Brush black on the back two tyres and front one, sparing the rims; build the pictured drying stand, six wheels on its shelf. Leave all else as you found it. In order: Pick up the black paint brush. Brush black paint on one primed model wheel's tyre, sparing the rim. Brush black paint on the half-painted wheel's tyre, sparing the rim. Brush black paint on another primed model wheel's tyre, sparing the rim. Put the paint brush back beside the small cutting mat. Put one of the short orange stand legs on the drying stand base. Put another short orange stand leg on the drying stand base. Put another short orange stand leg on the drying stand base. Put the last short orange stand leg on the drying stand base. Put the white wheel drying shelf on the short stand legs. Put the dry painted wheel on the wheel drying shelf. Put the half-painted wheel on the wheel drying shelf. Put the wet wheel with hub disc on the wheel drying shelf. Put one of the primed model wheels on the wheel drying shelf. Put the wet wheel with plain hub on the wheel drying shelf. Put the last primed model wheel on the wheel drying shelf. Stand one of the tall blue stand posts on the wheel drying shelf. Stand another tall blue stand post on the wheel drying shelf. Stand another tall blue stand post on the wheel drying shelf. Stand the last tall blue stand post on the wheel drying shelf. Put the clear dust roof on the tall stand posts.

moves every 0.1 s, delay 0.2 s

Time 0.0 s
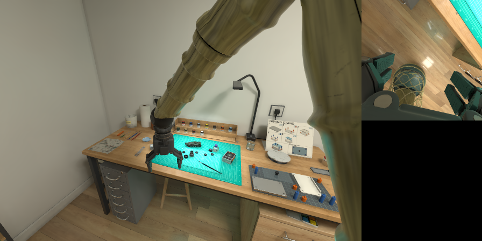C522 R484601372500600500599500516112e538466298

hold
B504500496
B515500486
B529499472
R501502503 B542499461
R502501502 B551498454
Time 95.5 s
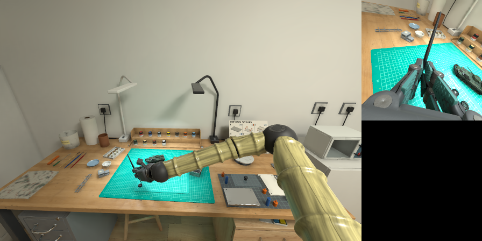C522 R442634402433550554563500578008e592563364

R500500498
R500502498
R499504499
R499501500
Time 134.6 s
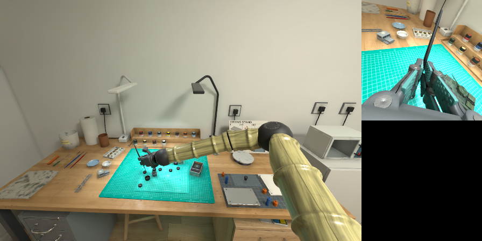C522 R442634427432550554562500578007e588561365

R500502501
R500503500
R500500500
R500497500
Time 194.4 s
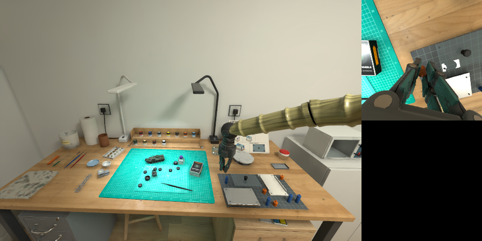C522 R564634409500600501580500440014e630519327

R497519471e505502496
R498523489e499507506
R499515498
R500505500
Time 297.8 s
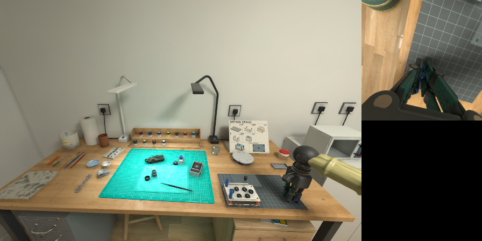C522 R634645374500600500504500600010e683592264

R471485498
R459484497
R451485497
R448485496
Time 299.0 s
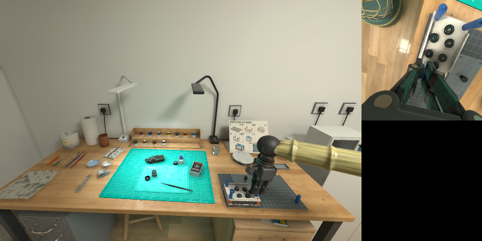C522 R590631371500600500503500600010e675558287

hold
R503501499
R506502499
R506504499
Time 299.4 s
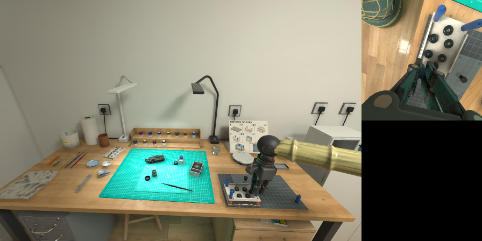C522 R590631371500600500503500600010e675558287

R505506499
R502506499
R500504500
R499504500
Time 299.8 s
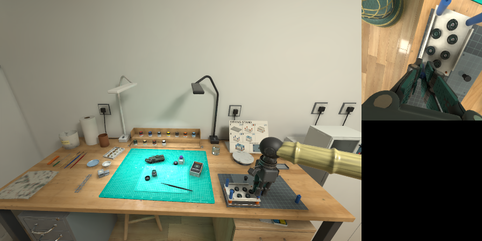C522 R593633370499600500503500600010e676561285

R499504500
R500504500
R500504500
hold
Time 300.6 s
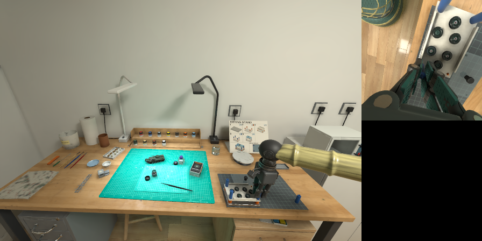C522 R593636371500600500503500600010e676561286

hold
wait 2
R500488500
R501476500
R509471501
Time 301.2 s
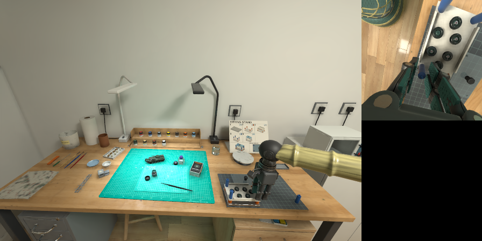C522 R593636370500600500503500600026e676562286

R519474501
R532489502
R542504502
R546511502
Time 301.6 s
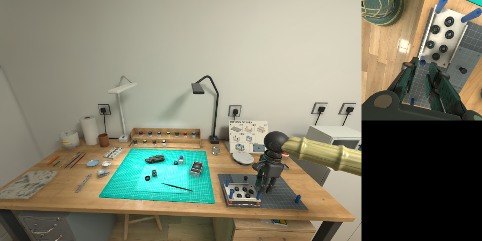C522 R597625371500600501503499600026e678564281

R546511503
R545511503
R545511502
R545511502
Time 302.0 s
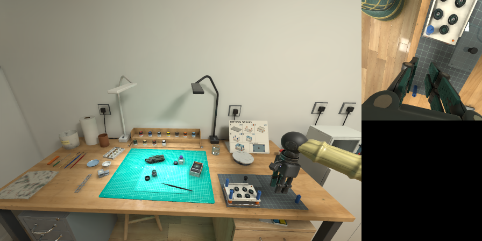C522 R617628372499600500504500600026e682580271

R543511502
R535509502e501512489
R525506501e501502492
R513503500e501499495
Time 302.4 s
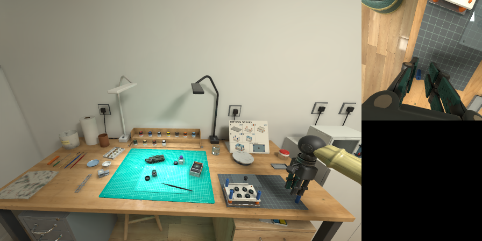C522 R637633373499600500504500600026e683594264

R502500500
hold
hold
hold
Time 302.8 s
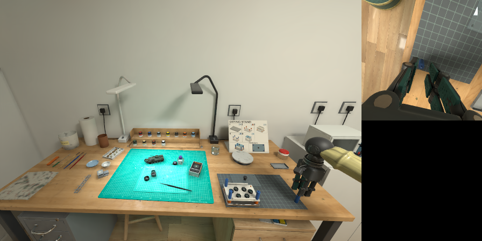C522 R643635373499600500504500600026e681595261

hold
R497499499
R497499499
R498500500
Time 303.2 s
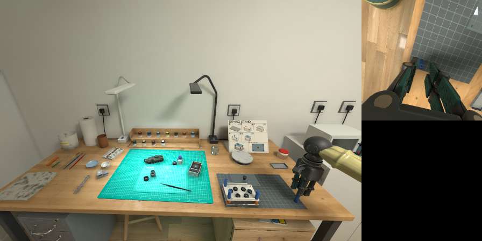C523 R641635373500600500504500600026e680594261

hold
hold
hold
R503512499
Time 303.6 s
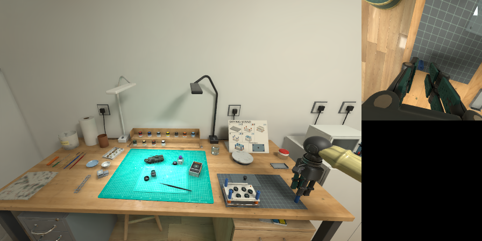C522 R641634373500600500504500600026e681594262

R504523499
R504527499
R502524500
R500514499
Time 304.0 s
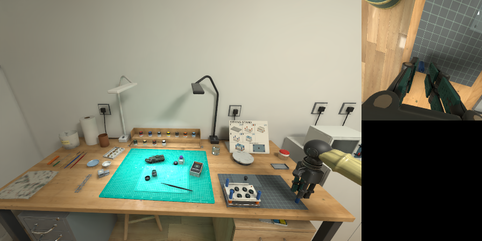C522 R644639373500600500504500600026e684595261

hold
hold
R497497500500500500500
R497498500
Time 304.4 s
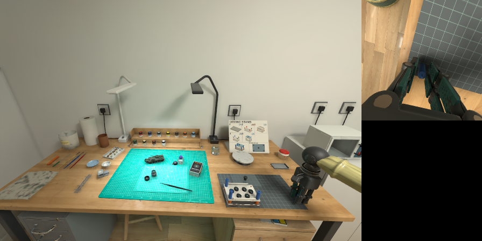C522 R643646373500600500504500600026e682596260

R498499499500500500474
R498499499
hold
hold
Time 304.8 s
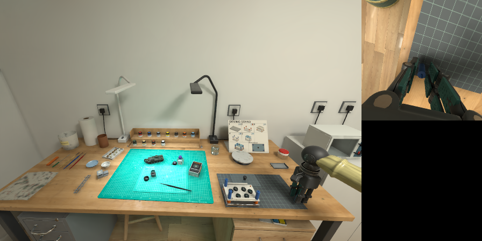C523 R642646373500600500504500600023e681596260

R497499500
R490494503
R481489506
R467488510
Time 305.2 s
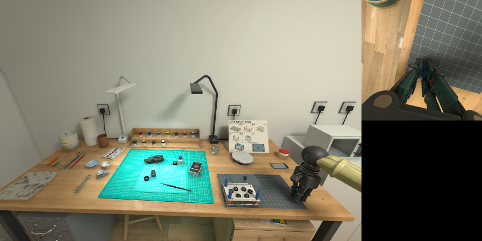C522 R642646373500600500504500600012e681596260

R456489512
R451488513
R450488514
R450488514
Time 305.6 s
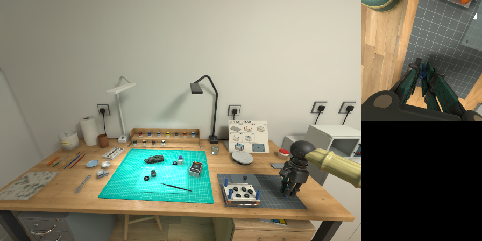C522 R628641377500600500504500600012e680583269

R451489514
R452489514
R454490513
R463493511
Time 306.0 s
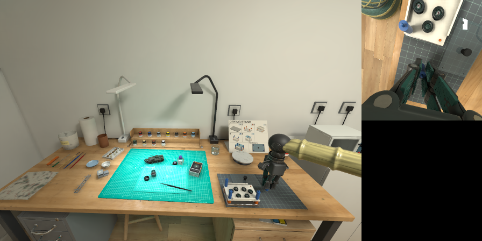C522 R607636383500600500504500600012e675563286

R475496508
R487497505
R494497501500500500500
hold
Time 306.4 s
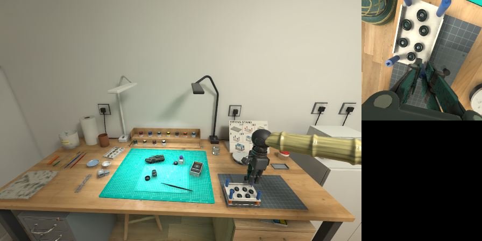C522 R592632388500600500503500600012e668550299

R500500500
hold
hold
R500499500
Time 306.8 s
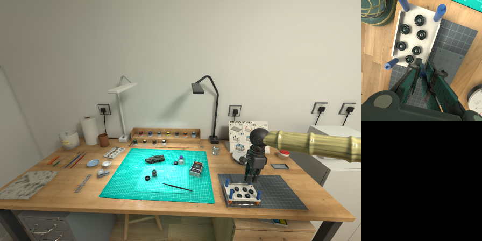C522 R590632388500600500503500600012e667549300

R502500500
hold
hold
R500499500
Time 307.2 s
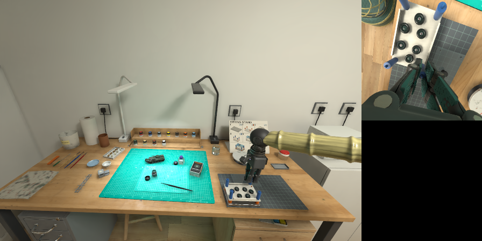C522 R591632389500600500503500600012e667549300

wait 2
R502500499
R505501498
R506503497
R504505498
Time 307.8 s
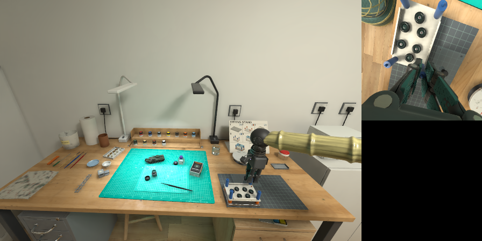C522 R592632388500600500503500600012e667550299

R501505499
R500504500
R500503500
R500504499
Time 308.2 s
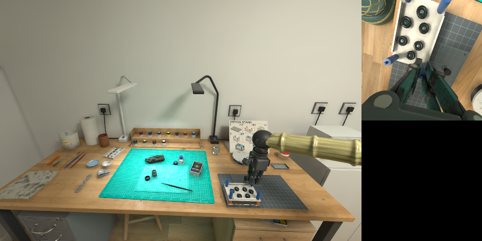C522 R594634388500600500503500600012e668551298

R499505499
R499504500
R499502500
hold
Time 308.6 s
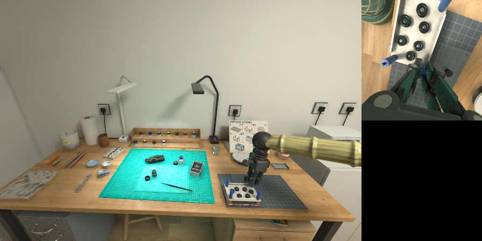C522 R594636388500600500503500600012e668552298

hold
R500501500500500500514
hold
hold
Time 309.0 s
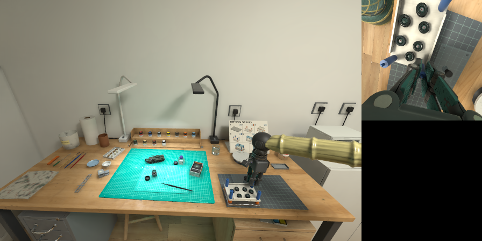C522 R594636388500600500503500600012e668552298

hold
hold
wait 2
R499488499500500500505
R499476499
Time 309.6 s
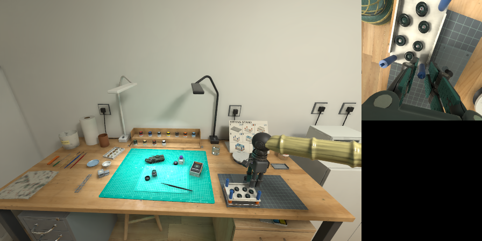C522 R594637388500600500503500600026e668552298

R499468500e502495494
R499467502e501495496
R500476510
R501491519
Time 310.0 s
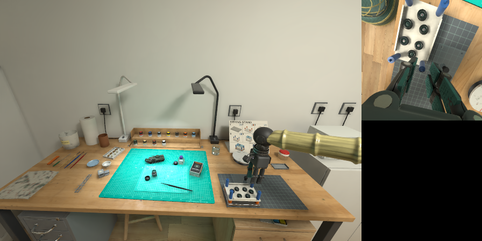C522 R594628388500600500503500600031e669550297

R502512525
R502528528
R503535528
R502534527e487504523
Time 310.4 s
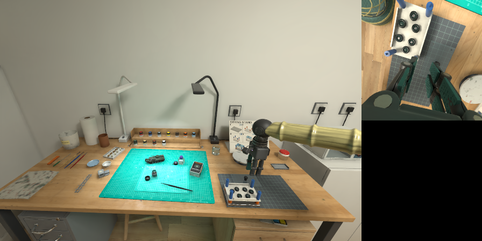C522 R595624395500600499503501600031e666546301

R501527519
R501521510
R500511503502500500500
hold
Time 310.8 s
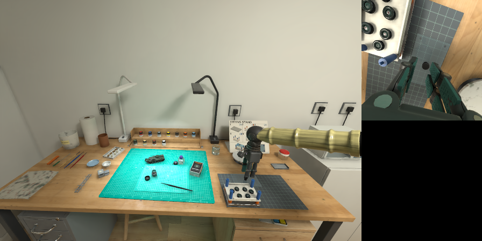C522 R595638406500600499503501600031e659547311

hold
hold
R500507502
R501515504
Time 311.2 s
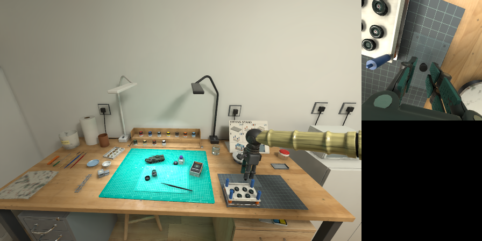C522 R595641407500600500503500600031e659547312

R501517503
R500514501
R499507499
hold
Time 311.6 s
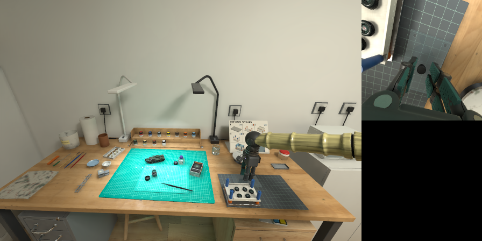C522 R596646408500600500503500600031e658548314

hold
hold
R499500500500501500469
hold
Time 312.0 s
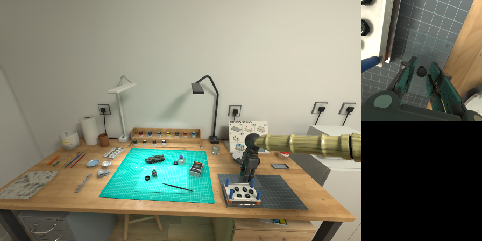C522 R596648408500600500503500600031e658549314

hold
hold
R500497500
R500485500
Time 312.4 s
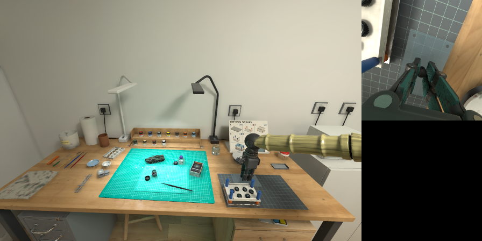C522 R596648408500600500504500600016e657549315

R499471499e504494492
R499460499e504493491
R499456499e502490492
R497456497e501488492
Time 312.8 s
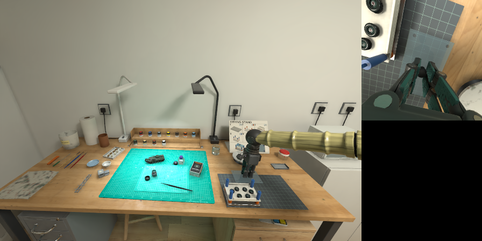C522 R596640408500600501504499600016e658547313

R494458493e502489491
R485472478
R476490463
R472501455
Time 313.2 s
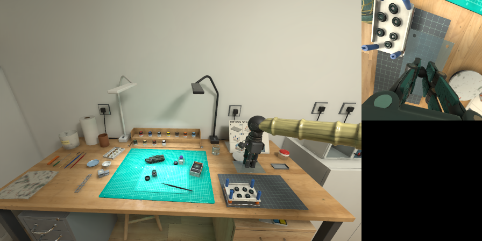C522 R594622406500600501504499600016e660543308

R471505455e508505489
R475505462499500500500e506505492
R482505472e503503496
R490503485
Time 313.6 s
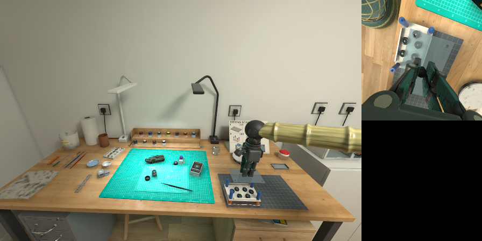C522 R582622387500600501504499600016e664543302

hold
hold
hold
R498500498499499500500
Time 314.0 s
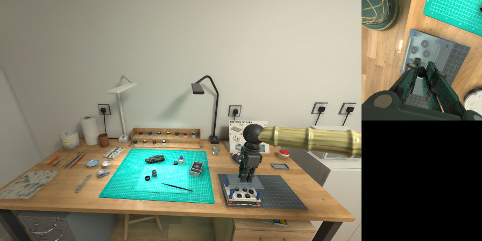C522 R579623381500600500504500600016e665544301

R496501496498499500500
R495504496
R496506497
R498505498
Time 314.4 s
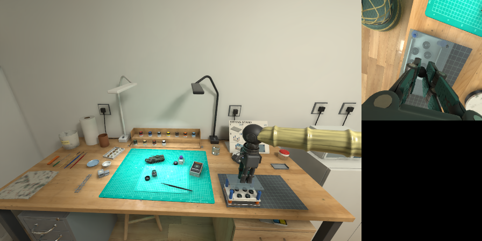C522 R578624380500600498503502600016e664544301

R499503499
R500503499
R500504499
R499506500
